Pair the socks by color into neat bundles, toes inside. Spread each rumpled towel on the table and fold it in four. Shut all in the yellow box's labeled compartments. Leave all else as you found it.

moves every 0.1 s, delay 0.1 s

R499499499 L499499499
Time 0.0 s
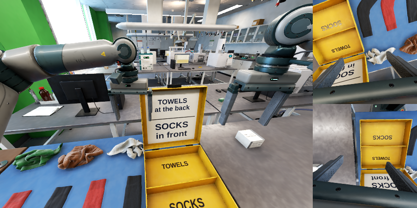C530 R571564320500600500400500501128e640513274 L472576341500600500400500501128e392521318 E501529

E510505
E535518
E570535
E601551
E618559
E616558
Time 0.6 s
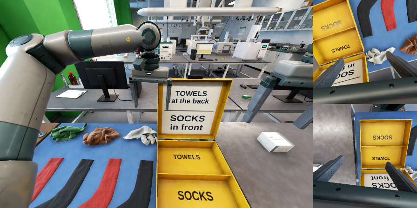C538 R594561296500600500404500529128e648510233 L505573344500600500404500529128e421517344 E517537

E594547
E559529
hold
hold
hold
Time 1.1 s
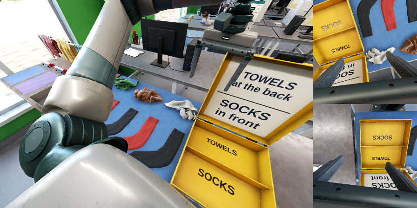C549 R614556255500600500423500563128e639505176 L549568333500600500423500563128e472513365 E540548

hold
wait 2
E497502
E479509
E448522
E415535
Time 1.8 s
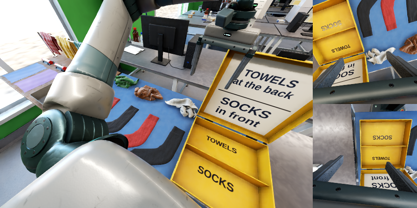C551 R612556263500600500419500558128e642505185 L543567336500600500419500558128e463512364 E536550

E393545
E391546
E409538
E442524
hold
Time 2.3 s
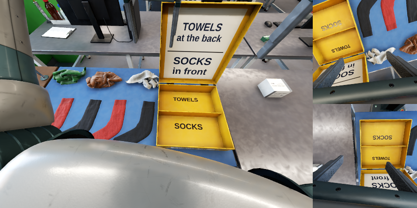C563 R582551315500600500401500513128e645500261 L486563347500600500401500513128e403508334 E508562

hold
hold
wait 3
E502499
E517494
E542485
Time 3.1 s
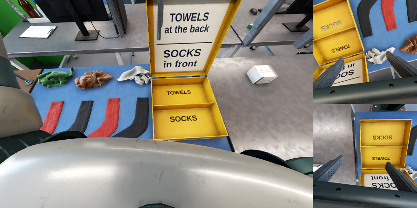C563 R579551318500600500401500510128e644500265 L483563347500600500401500510128e400508331 E506563

E575473
E607462
E634452
E653446
E662442
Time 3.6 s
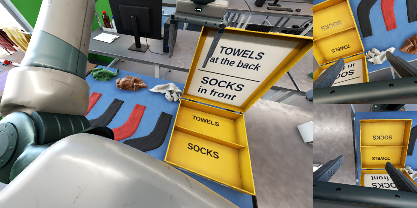C551 R615556251500600500425500567128e637505170 L554568331500600500425500567128e478512367 E542550

E660443
E648447
E626455
E596466
E560479
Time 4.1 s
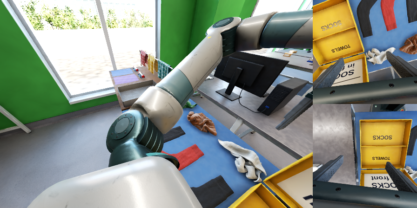C537 R604561173500600500481500598128e573510096 L605573274500600500481500598128e566518349 E580537

hold
hold
hold
hold
hold
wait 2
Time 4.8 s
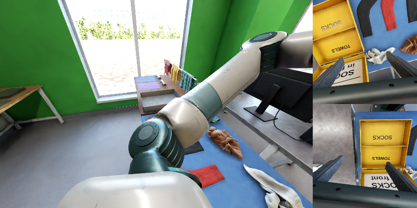C535 R598562162500600500492500600128e558511089 L609574262500600500492500600128e579519340 E586534

B498503501
B495509502
B491517503
B487525505
B482533507
B478540509
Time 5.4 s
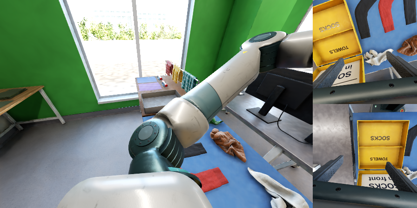C535 R597562163500600500492500600128e557511092 L609574263500600500492500600128e576519344 E586534

B475546510
B472551511
B470556512
B467559513
B466562513
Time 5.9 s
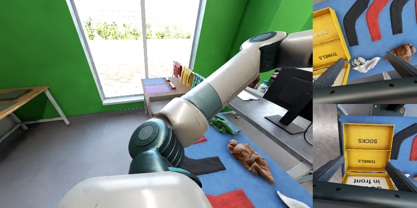C535 R598562162500600500492500600128e557511093 L609574262500600500492500600128e576519345 E586534

B465564513
B465565514
B464564514
B465563514
B467561513
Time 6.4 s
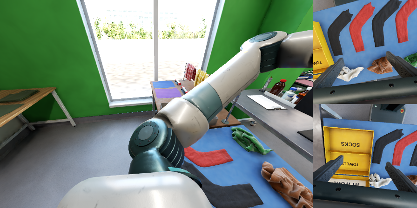C535 R598562162500600500492500600128e557511092 L609574262500600500492500600128e576519344 E586534

B469557513
B471553512
B473548511
B477543509
B480536507
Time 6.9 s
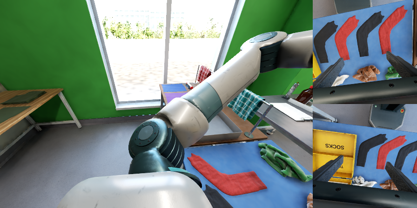C535 R598562162500600500492500600128e558511090 L609574262500600500492500600128e578519342 E586534

B484529506
B488521505
B493514503
hold
hold
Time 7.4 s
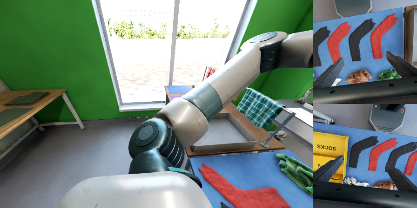C535 R598562162500600500492500600128e559511088 L610574262500600500492500600128e580519340 E586534

hold
hold
hold
hold
hold
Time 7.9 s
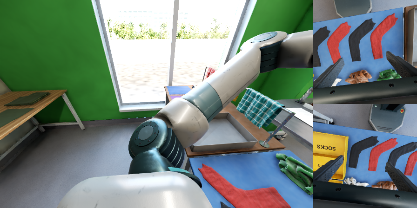C535 R598562162500600500492500600128e558511089 L609574262500600500492500600128e579519341 E586534

hold
hold
hold
hold
hold
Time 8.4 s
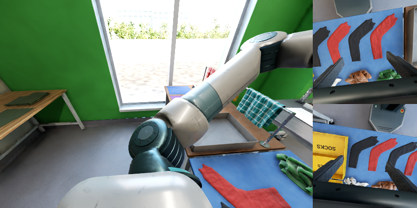C535 R598562162500600500492500600128e558511089 L609574262500600500492500600128e579519340 E586534

E499500
E486503
E462508
E431516
E399524
E371530
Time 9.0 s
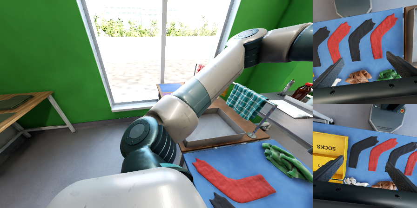C537 R607561180500600500475500597128e580510101 L602573280500600500475500597128e559518353 E576537

E350535
E338537
E335538
E342537
E358533
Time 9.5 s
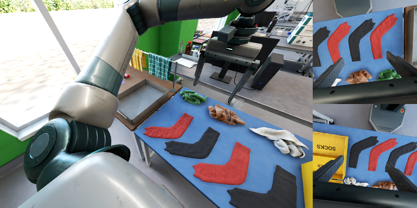C548 R608557273500600500414500551128e645506198 L533569340500600500414500551128e451514360 E531547

E383528
E414520
E448512
hold
hold
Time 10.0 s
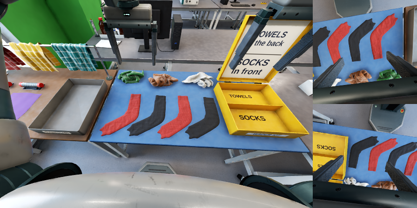C555 R571554323500600500400500501128e640503277 L472566343500600500400500501128e392511320 E501554

hold
hold
hold
hold
R502505507500500500460 L509504495500503500460
R505511515500500500460 L520509492500506500460
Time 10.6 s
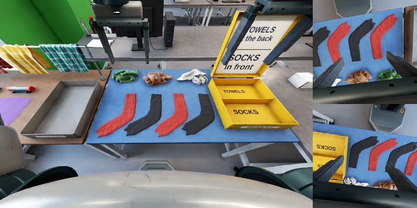C555 R569554325500600500400500499120e640503280 L471566343500600500400500500111e390511318 E500554

R508516523500500500460 L530514489500508500460
R510519526500500500460 L533516488500509500460
R510520527500500500468 L534517486500510500500
R510522527e499510512 L535518485500511500500e530505514
R510524528 L537520485500511499500e533507515
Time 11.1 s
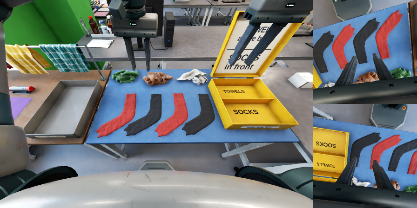C555 R573563336500600499400500499048e639508284 L484573338499600500401499513048e401513324 E500554

R511527529 L538523485500512499500e535509515
R511531532 L541526484500513499500e538513516
R512534533 L542529483500514500500e541514516
R511537534 L544532483500515500500
R512539533 L544534482500516499500
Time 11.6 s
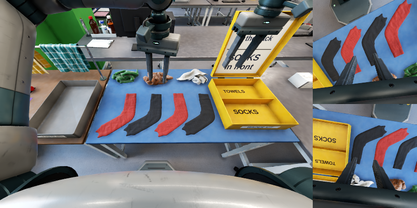C555 R578576349500600499400500499048e639514290 L502584332499600500405499531048e417517331 E500554

R511542533 L545537482500516499500
R511544533e494518519 L544539482500517499500
R511547532 L543542482500517499500
R511549530 L542543483500518499500
R510550528 L540544483500518499500e544528506
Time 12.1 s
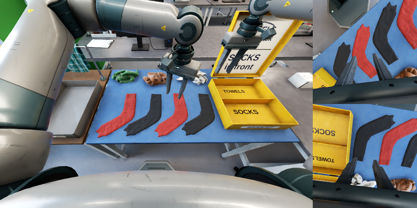C555 R583595363500600499400500499048e636522298 L520601325499600499416500554048e437528336 E500554

R509550526 L538544484501517499500e542528504
R509549524 L535543485501517499500
R508548521 L532543485501516499500
R506547518 L529542486500516499500
R505546516 L526541488500515499500
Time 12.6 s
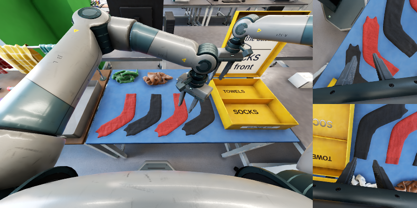C555 R587617374500600499400500499048e633532305 L535620319500600500431500573048e453539337 E500554

R504543514e492520513 L523538489500512500500
R504542512 L520537490500510500500
R503540510 L518535490500508499500
R503538508 L516535492501507499500
R502536507501501499500 L513533493501506499500
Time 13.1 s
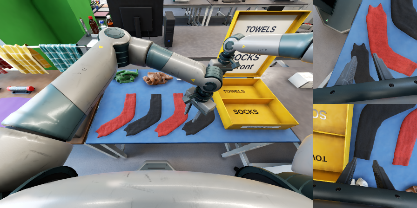C555 R589635379500600499400500499048e630541310 L544636316500600499443500582048e464551336 E500554

R502535505 L512532494501506500500
R502533504 L510530494500505500500
R501531503501500500500 L509528494500505500500
R500521502 L506519496
hold
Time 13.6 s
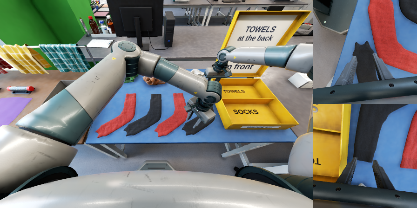C555 R590649381500600500400500500048e628548312 L549648314499600500450500586048e470559334 E500554

L500502498
R499498499
hold
L499499499
hold
hold
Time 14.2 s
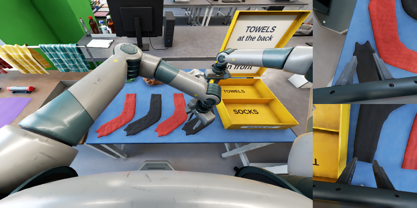C555 R590649381500600500400500500048e628549313 L549649314500600500450500586048e470560334 E500554

R498497498e497499503 L498498499
Re497499503
L498498499
hold
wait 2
R500507499 L499507499
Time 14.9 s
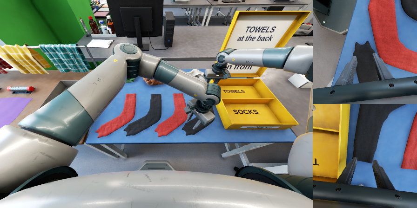C555 R590649381500600500400500500048e628548313 L549649313500600500450500586048e470560334 E500554

R500515500 L500516499
R500526500 L500526499
R501531501 L501531499500500499500
R501531501500500500500 L501531498
R501526500 L501526499
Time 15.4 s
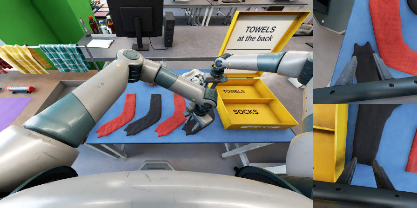C555 R590659382500600500400500500048e627554314 L549659313500600500450500586048e471566333 E500554

R500516500 L500516499
L499507499
hold
hold
hold
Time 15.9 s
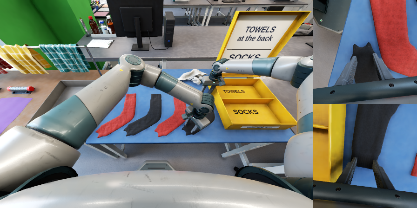C555 R590664382500600500400500500048e626557315 L550664313500600500450501586048e471569333 E500554

hold
R499499499 L499500499
R499500499 L499501499
R499502499 L499502499
R499503499 L499502499
R499503499 L499502499
R499503499 L499502499
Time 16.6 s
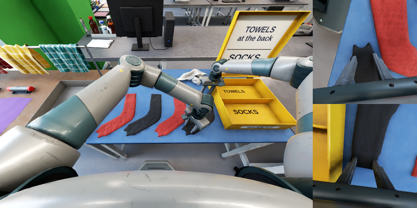C555 R590665382500600500400500500048e626557315 L549665313500600500450501586048e471570332 E500554

R499502499 L499502499
R499502499 L499502499
R499502499 L500502499
R499503499 L500502499
R499503499 L500502499
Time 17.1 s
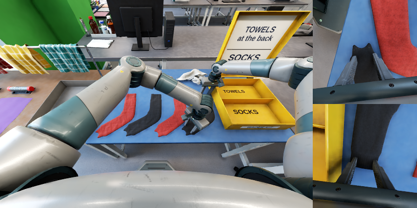C555 R590666382500600500400500500048e625558315 L550666313500600500450500586048e471571332 E500554

R499503498 L499502499
L499502500
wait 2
R499503498500500500492 L499501500500500500492
hold
R499502498 L499502499500500500492
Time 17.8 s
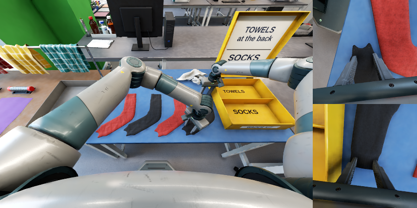C555 R590666383500600500400500500040e625558316 L550666314500600500450500586040e472571333 E500554

R500502498499500500492 L499502499500500500492
L499501499500500500492
R500502499499500500492 L499501499500500500492
R500501499500500500500 L499501499500500500492
R499501498500500500492 L499502499500500500492
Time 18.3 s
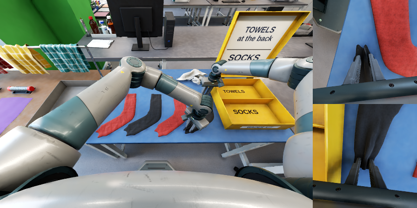C555 R590666383500600500400500500025e625559316 L550666314500600500450500586020e472571333 E500554

R499502498 L499502499500500500492
R499502498500500500493 L499501499500500500493
L499501499500500500495
R500502498500500500496
L499502499500500500497
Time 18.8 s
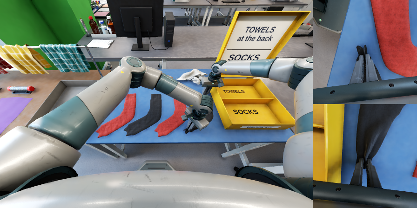C555 R590666383500600500400500500005e625559316 L550666314501600500450500586006e472571332 E500554

R500501498500500500497
hold
R499502498
L499501499
hold
hold
hold
L499502499
hold
hold
hold
L499501499
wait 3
R500493497 L499492498
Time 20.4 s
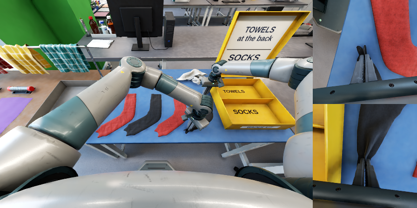C555 R590666382500600501400500500004e626558316 L550666314500600500450500586004e472571332 E500554

R500483496499500500500 L500483497
R500474496 L500474497
R499469496 L500470496
R498467495 L500469495
R498467495 L500468496
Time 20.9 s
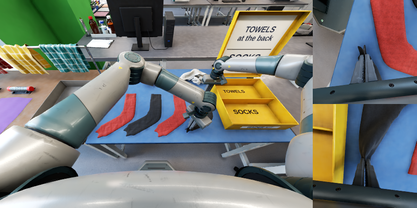C555 R590657381500600500400500500004e628554313 L550657312501600500450500587004e471565333 E500554

R499466496 L499467496500500501500
R498466496 L498465496
R494462496 L494463495
R488460495e498478500 L488460495
R478456495e494476503 L478457495
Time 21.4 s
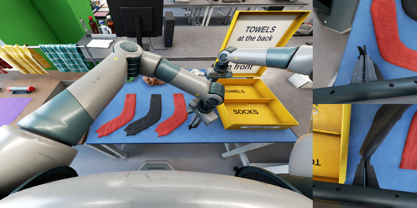C555 R589643380500600500400500500004e630546310 L549643311500600500450500587004e469555334 E500554

R470455495 L470456495
R462459495 L462460495
R458466495 L458467494
R456478495 L456478494
R456488495 L456488494
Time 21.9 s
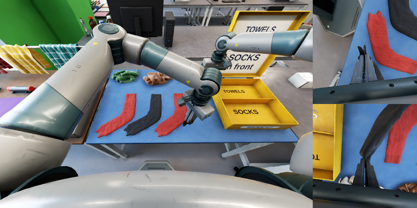C555 R575627378500600500400500500004e626537314 L534627309500600501450500587004e456545337 E500554

R455495494 L455495493
R454498494e475497519 L455498493
R453499493e473496519 L453499493
R452499493e470495520 L452500493
R452499493 L452500493
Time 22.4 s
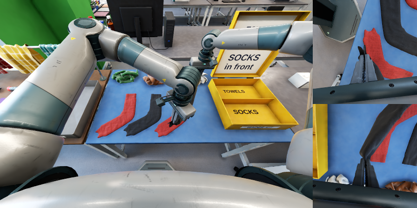C555 R556626376500600500400500500004e616535320 L516626307500600500450500587004e439543339 E500554

R452499493 L452499493
R453499493 L453499493e456496497
R454499494 L454499494
R455499494 L456500494
R456499494 L457500494
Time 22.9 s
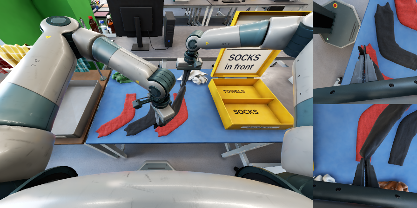C555 R537626373500600500400500500004e604534327 L497626304500600500450500587004e421542337 E500554

R459499494 L459500494
R461499495 L461499494
R463499495e470500512 L463499494
R464499495e470499511 L465499495
R466499495 L466500495
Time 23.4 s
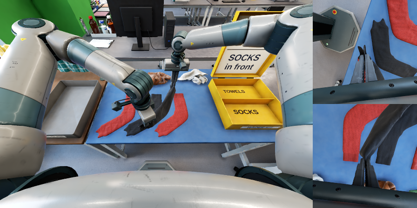C555 R520626371500600499400500500004e592534332 L481626302500600500450500587004e404542333 E500554

R469499496 L469500496
R478499497 L479500497
hold
L497499499
hold
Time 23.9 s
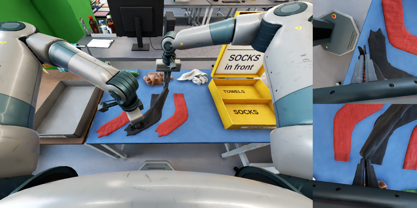C555 R512626370500600500400500500004e586534335 L473626301500600500450500587004e396543330 E500554

hold
hold
hold
hold
R501499498
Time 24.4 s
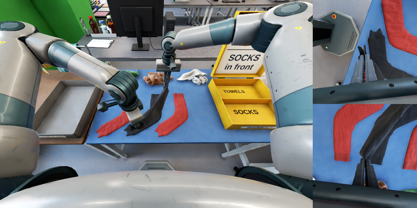C555 R512626370500600500400500500004e586534335 L473626301500600500450500587004e395543330 E500554

hold
hold
hold
hold
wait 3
R500505500 L500505499
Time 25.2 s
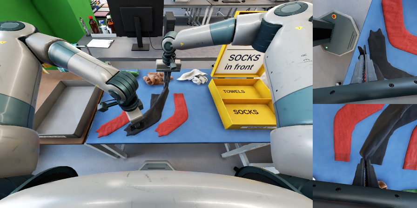C555 R512626370500600500400500500004e586534334 L473626301500600500450500587004e395543330 E500554

R499511500 L499511499e499508500
R498517501 L498517499e498514500
R497519502 L497519500e494515500
R496520503 L496521500e494518499
R494522503 L494523501e491518498
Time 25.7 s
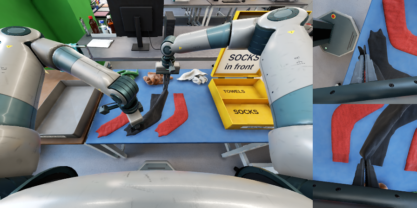C555 R511633371500600499400500500004e584538336 L472633302500600500450500587004e394547330 E500554

R493525503 L493525502
R491525504 L492525504
R489526506 L490527505
R487527508 L487527507
R484526510 L484526509
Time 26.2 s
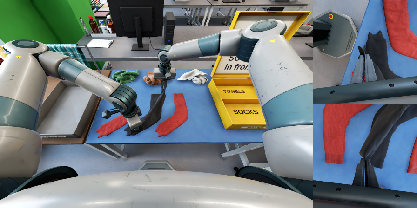C555 R507644373500600499400500500004e578546338 L468644304500600500450500587004e390556328 E500554

R482525510 L482525510
R482524510 L481524511
R483523509 L482524510
R485523508 L485523508
R487521507 L488522507
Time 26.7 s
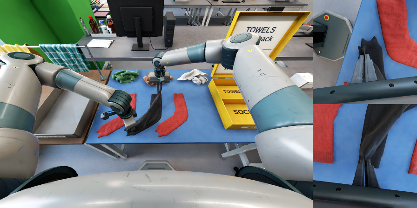C555 R500655378500600499400500500004e569554340 L461655308500600500450500587004e381563323 E500554

R489520506501499500500 L489520505
R491518505 L491518506
R493517504 L492516504
R494514503 L494514503
R496509502 L496510502
